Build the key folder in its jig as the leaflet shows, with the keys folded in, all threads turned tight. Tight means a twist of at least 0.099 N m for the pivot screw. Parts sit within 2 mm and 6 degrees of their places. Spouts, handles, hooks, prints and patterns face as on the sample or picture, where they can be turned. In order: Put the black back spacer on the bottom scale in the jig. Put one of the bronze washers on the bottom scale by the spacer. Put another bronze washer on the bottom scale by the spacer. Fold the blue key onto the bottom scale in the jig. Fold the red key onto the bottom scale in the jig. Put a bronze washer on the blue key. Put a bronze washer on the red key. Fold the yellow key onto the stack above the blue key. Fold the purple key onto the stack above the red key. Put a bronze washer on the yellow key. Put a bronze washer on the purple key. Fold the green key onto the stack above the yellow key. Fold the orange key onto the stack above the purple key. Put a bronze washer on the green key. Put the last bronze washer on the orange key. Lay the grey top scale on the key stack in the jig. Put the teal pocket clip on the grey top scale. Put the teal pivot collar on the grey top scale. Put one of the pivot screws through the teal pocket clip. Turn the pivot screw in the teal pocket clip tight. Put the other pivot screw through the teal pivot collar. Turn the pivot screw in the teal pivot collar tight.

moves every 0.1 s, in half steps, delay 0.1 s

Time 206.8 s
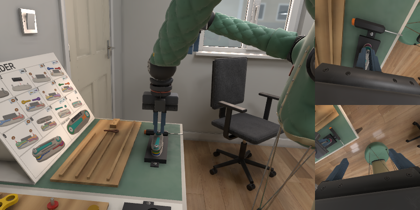C519 R540519482500600500533500594110e574482602 L509580425500600500600500497011e547449330

L503502501
hold
hold
hold
L503500501
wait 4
L504500500
L504500498
L502500499500500500500
L500500500
hold
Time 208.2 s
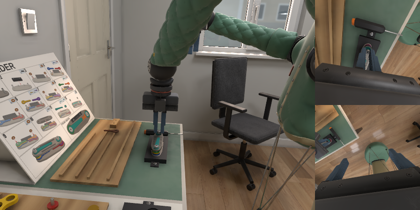C519 R540519482500600500533500594110e574482601 L509580425500600500600500497011e547450330

L499500503
hold
L502500504
L503500505501500502500
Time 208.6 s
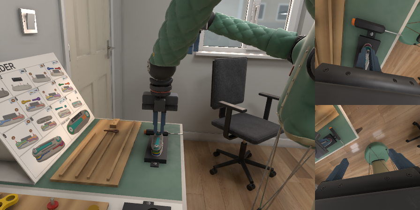C519 R540519482500600500533500594110e574482601 L509580425500600500600500497011e546450331

hold
L505500504
L506500503
L505500502
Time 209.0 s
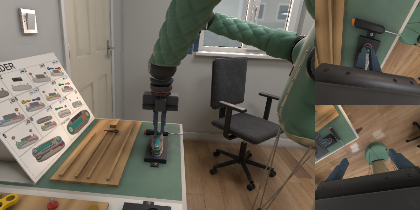C519 R540520482500600500533500594110e574482602 L509580425499600500600501497011e546449331

L505498502
L507500501
L508500498
L505500497
L503500496
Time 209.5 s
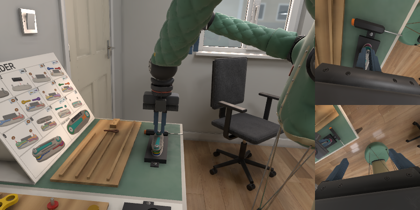C519 R540520482500600500533500594110e574482602 L510580425499600500600501497011e547449330

L503500496
L502500495
L498500496
hold
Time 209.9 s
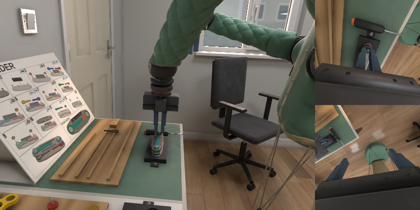C519 R540519482500600500534500594110e574482601 L510580425499600501600501497011e547450329

L500502500
L501502502
L502500504
L503500505
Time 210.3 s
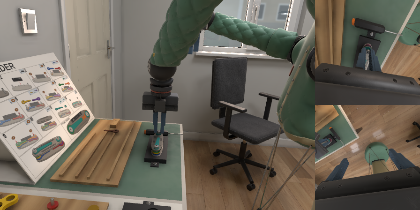C519 R540519482500600500533500594110e574482601 L509580425500600501600500497011e547450330

hold
hold
L504500503
hold
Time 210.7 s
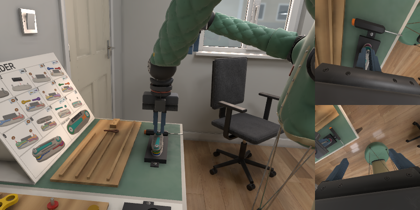C519 R540520482500600500533500594110e574482602 L509580425499600500600501497011e546449331

hold
L500500504
hold
L501500506
L503498501500500500500
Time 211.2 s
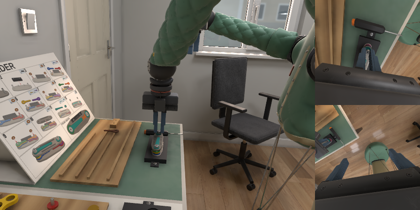C519 R540519482500600500533500594110e574482602 L509580425500600500600500497011e546449331

hold
hold
hold
hold
L501498502500528500500
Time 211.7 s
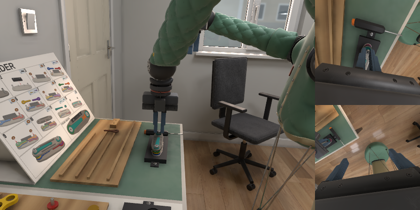C519 R540519482500600500533500594110e574482602 L509580425500600500600500497011e546449331

L501498502500558500500
L501498502500584500500
L501498502500602500500
L501498502500608500500
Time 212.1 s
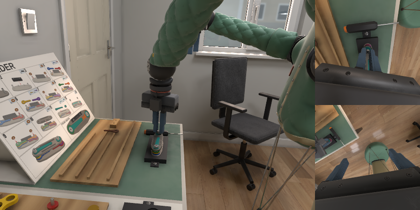C519 R540519482500600500533500594110e574482602 L509580425500600500584500446011e546453328

L501498502500612500500
L502496504500610500500
L502496504500612500500
L502496504501612502500e489530492
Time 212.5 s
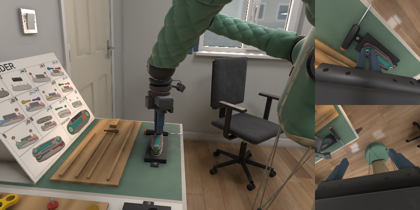C519 R540520482500600500533500594110e574482602 L509580426501600500519500402011e546458325

L501496502501614502500
L501496502500612500500
L502496504498610501500
L502496504499612503500e488524499
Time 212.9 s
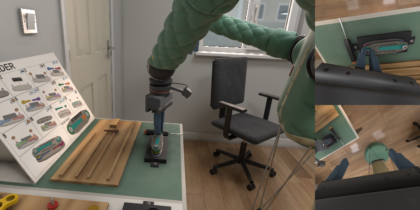C519 R540519482500600500533500594110e574482602 L509580426500600500441500419011e545462322

L502496504501612502500
L501496502500612500500
L502496504500612500500
L502496504500610500500e490520498
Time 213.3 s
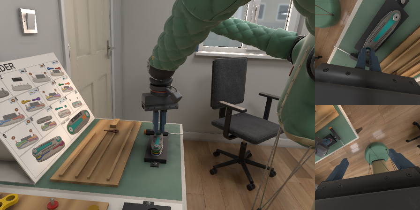C519 R540519482500600500533500594110e574482602 L509580426501600500401500487011e545465321

L502496504501612502500
L504496503501610502500
L504496503501610502500
L504496503500610500500e491518500
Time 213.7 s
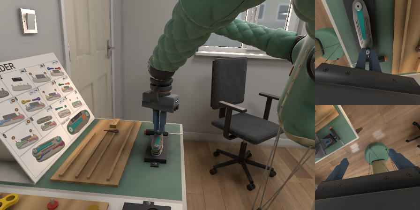C519 R540519482500600500533500594110e574482602 L510580426500600499423500563011e545468319

L503496501500610500500
L503496501500612500500
L503496501500612500500
L503496501500612500500e493516499
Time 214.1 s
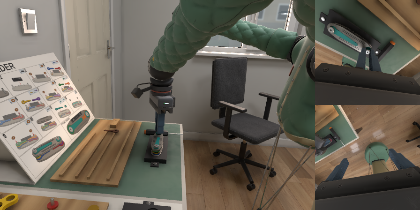C519 R540519482500600500533500594110e574482602 L510580426500600499492501600011e545471318

L501496502500612500500
L501496502500612500500
L501496502500608500500e492510502
L501496502501592502500
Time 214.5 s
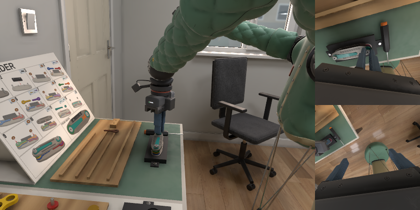C519 R540519482500600500533500594110e574482602 L510580426500600499567500574011e545473316

L503496501501572502500
L503496501500542500500
L501496502500516500500
hold
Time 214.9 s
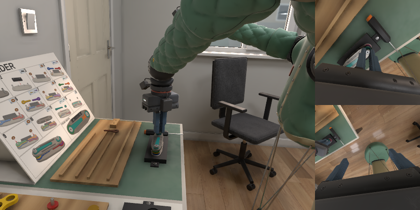C519 R540520482500600500533500594110e574482602 L510580425500600500588500548011e545474316

hold
L503496501500498500510
L503496501500498500509
hold
hold
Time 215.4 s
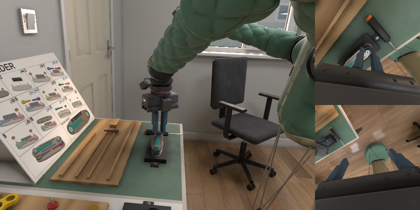C519 R540520482500600500533500594110e574482602 L509580426500600500588500548020e545474316

L503496501501496502500
L503496501501474502500
L503498501500446500500e491502509
L503498501500416500500
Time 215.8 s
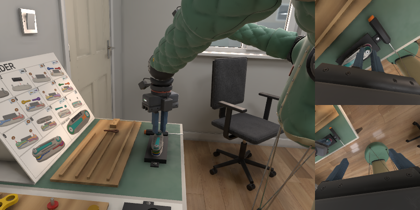C519 R540519482500600500533500594110e574482602 L510580426500600500577500564020e545474316

L501498502500398500500
L501496502500390500500e490494515
L503496501500388500500
L503496501500388500500
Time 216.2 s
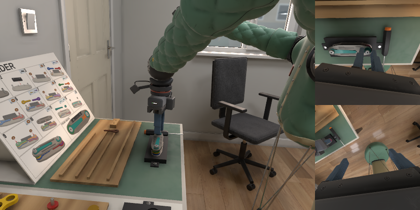C519 R540519482500600500533500594110e574482602 L509580426500600500512500599020e545472316

L503496501500386500500e491492514
L503496501498388501500
L503496501498388501500
L503496501500390500500e491492514
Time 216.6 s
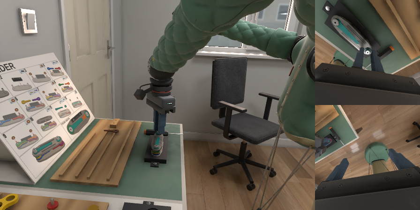C519 R540520482500600500533500594110e574482602 L509580426500600500435500576020e545469318

L503498501500390500500
L503498501500390500500
L501496502501388502500e492490515
L501496502501390502500
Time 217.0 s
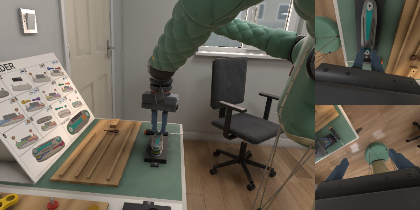C519 R540520482500600500533500594110e574482602 L509580426500600500400500506020e545467319

L503496501500390500500
L503496501500390500500e491490516
L503496501500388500500
L503498501500388500500
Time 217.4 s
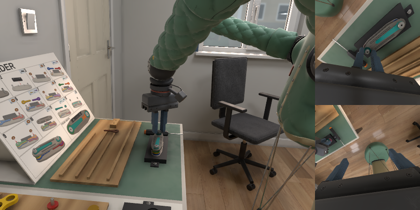C519 R540520482500600500533500594110e574482602 L509580426500600500426500432020e545464321

L503496501500388500500e491486518
L504496503500388500500
L503498501500388500500
L503496501500388500500e491486518
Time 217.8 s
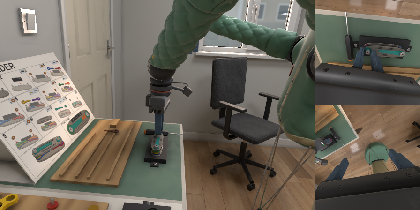C519 R540520482500600500533500594110e574482602 L509580426500600500499500400020e545460324

L503496501500388500500
L503496501501390502500
L503496501501388502500
L503496501500388500500e492482524
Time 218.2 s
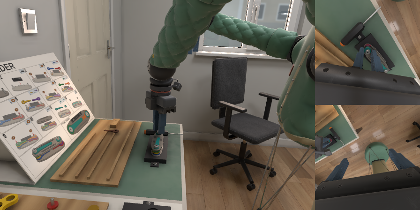C519 R540520482500600500533500594110e574482602 L509580426500600500572500431020e546455326

L503498501500392500500
L501496502500408500500
L503496501500426500500
L503496501500458500500
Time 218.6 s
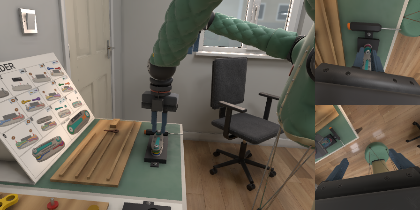C519 R540520482500600500533500594110e574482602 L509580426500600500600500491020e546450330

hold
hold
hold
L503498501498500501481
hold
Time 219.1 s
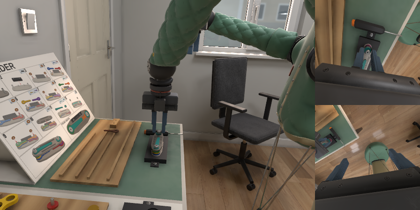C519 R540520482500600500533500594110e574482602 L509580426500600500600500497020e546450331

hold
hold
L503496501500514500500
L503496501500540500500e489524492
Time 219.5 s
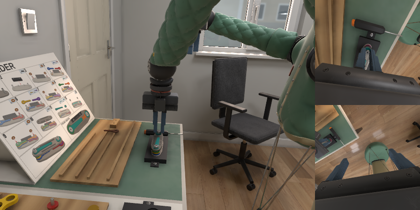C519 R540520482500600500533500594110e574482602 L509580426500600499600500496012e546450331

L503496501500570500500
L503496501500592500500
L503498501500606500500
L503498501500612500500
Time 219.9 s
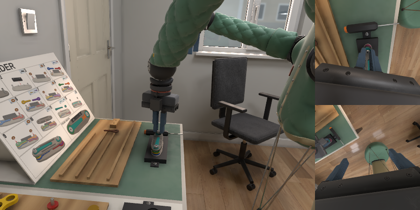C519 R540520482500600500533500594110e574482602 L509580426500600500583500445012e546455327

L501496502500610500500
L501498502499612498500e487528493
L501498502500612500500
L503498501500612500500
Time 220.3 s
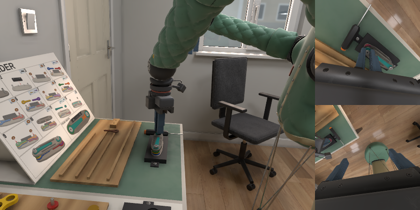C519 R540519482500600500533500594110e574482602 L509580426500600499517499402012e546460324

L503498501500610500500
L501498502500610500500e489524497
L501498502500612500500
L501498502500612500500
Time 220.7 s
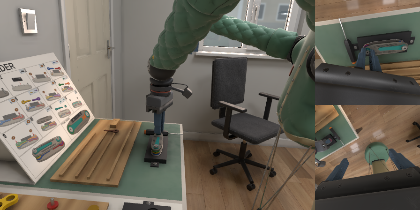C519 R540520482500600500533500594110e574482602 L509580426500600500441500419012e545464321

L501498502498610501500e488520499
L501498502499614503500
L501498502501614502500
L501498502500610500500
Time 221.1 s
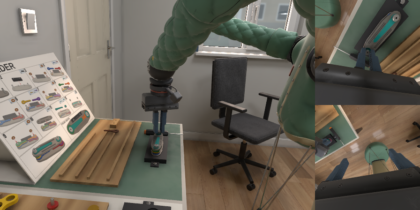C519 R540520482500600500533500594110e574482602 L509580426500600500401500487012e545467319

L502498504500612500500e489516501
L502498504500610500500
L502498504501612502500
L504498503501610502500e493516499
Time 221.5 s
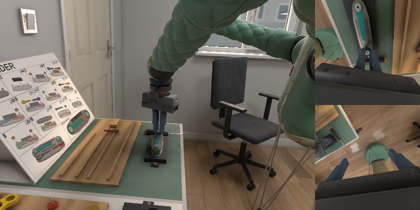C519 R540520482500600500533500594110e574482602 L509580426501600499423501563012e545469318

L504498503500610500500
L503498501500610500500
L501498502500614500500e493514499
L503498501500610500500
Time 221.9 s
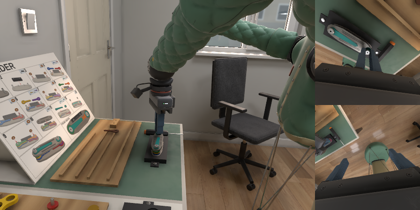C519 R540520482500600500533500594110e574482602 L509580426500600500492500600012e545472317

L503498501500612500500
L503498501500612500500e491510505
L503498501500604500500
L503498501500584500500e490510507
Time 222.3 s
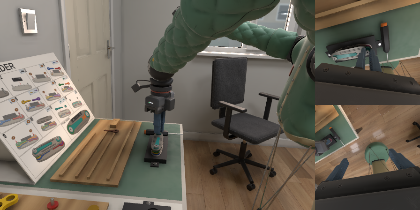C519 R540519482500600500533500594110e574482602 L509580426500600500567500575012e545474316

L503498501498558501500
hold
L503498501500506500500
hold
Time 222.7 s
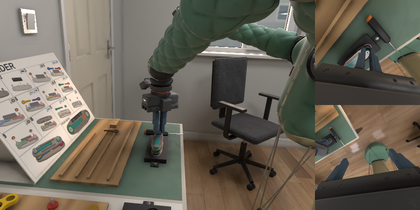C519 R540520482500600500533500594110e574482602 L509580426500600500588500548012e545474316

hold
L503498501500500500510
L503498501500500500507
hold
hold
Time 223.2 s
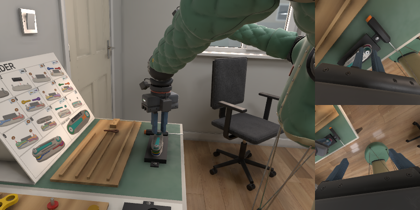C519 R540520482500600500533500594110e574482602 L509581426500600500588500548019e545474316

L503496501498486501500
L503496501498460501500e489502510
L501496502500430500500
L501498502500406500500
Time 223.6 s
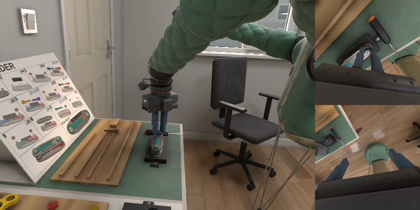C519 R540519482500600500533500594110e574482602 L509580426500600499577500564019e545474316

L503496501501396502500e494492510
L503496501501390502500
L503496501500388500500e492496511
L503496501500386500500
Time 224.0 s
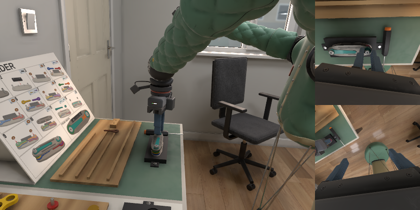C519 R540520482500600500533500594110e574482602 L509580426500600500512500599019e545472317

L503498501500388500500
L503498501500390500500e491492514
L503496501500388500500
L503496501500388500500
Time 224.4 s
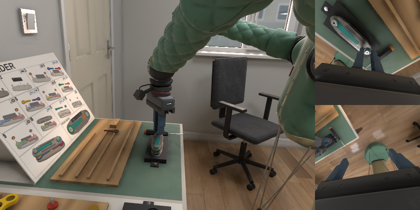C519 R540520482500600500533500594110e574483602 L509581426500600500436500577019e545470318

L503496501500390500500e490492515
L503496501500388500500
L503498501500390500500
L503498501498388501500e491490516
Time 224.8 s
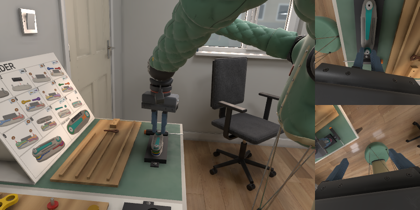C519 R540519482500600500533500594110e574482602 L509580426500600500400500507019e545467319

L503496501498388501500
L503496501500386500500
L503496501500390500500
L503496501500388500500e491488516
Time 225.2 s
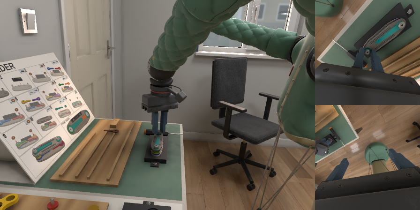C519 R540519482500600500533500594110e574482602 L509581426500600500426500432019e545464321

L501496502501388502500
L503498501501390502500
L503498501500390500500
L503496501500388500500e492488520
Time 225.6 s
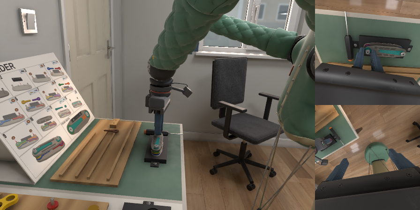C519 R540520482500600500533500594110e574482602 L509581426500600500499500400019e545460324

L503496501500390500500
L503496501500388500500
L503496501500390500500
L503496501500388500500e491482525
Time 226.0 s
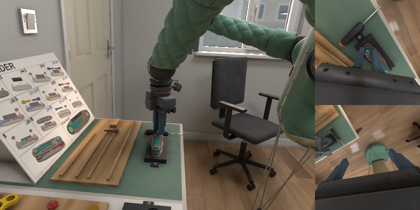C519 R540519482500600500533500594110e574482602 L509580426500600500571500430019e546455327

L503496501501400502500
L503496501501416502500
L503498501500442500500
L503498501500472500500
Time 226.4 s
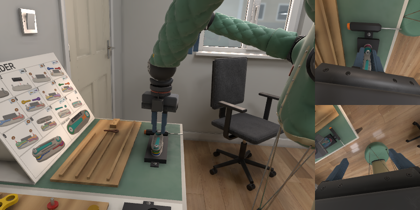C519 R540520482500600500533500594110e574482602 L509580426500600500599500490019e546451330

hold
L503496501
hold
L503496501498502501481
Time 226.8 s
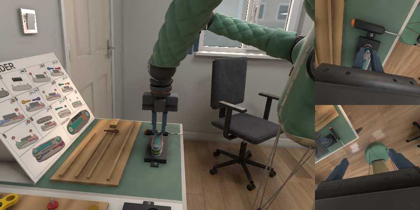C519 R540520482500600500533500594110e574482601 L509580426500600500600500497019e546451330

hold
L503496501500500500500
hold
hold
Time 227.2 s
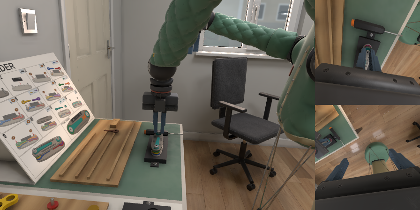C519 R540520482500600500533500594110e574482602 L509580426500600500600500496011e546451330

hold
L503498501500514500500
L503498501500540500500e488522495
L503498501500568500500
L503498501500594500500
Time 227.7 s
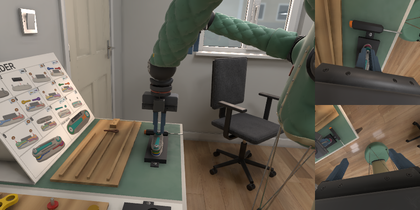C519 R540519482500600500533500594110e574482601 L509580426500600500598500478011e546453328

L501498502500608500500
L501498502500610500500
L501498502500610500500
L501498502500610500500e489528492
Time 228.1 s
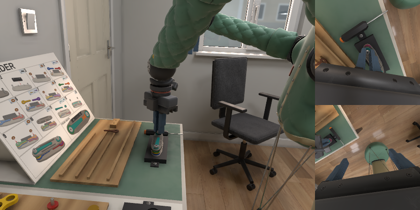C519 R540519482500600500533500594110e574482602 L509580426500600500554500416011e546458325

L501498502498612501500
L501498502501612502500
L501498502501614502500
L501498502500612500500e489524497
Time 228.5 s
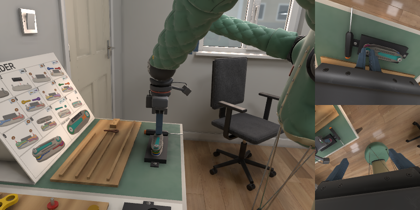C519 R540520482500600500533500594110e574482602 L509580426500600500477500403011e546462322

L501498502498612501500
L501498502500610500500
L501498502500610500500
L502498504501612502500e490520498
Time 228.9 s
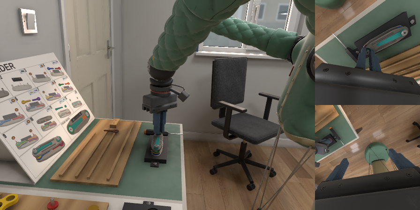C519 R540520482500600500533500594110e574483602 L509580425501600500413500450011e545465320

L502498504501612502500
L501498502500610500500
L501498502500610500500e491518500
L502498504500610500500
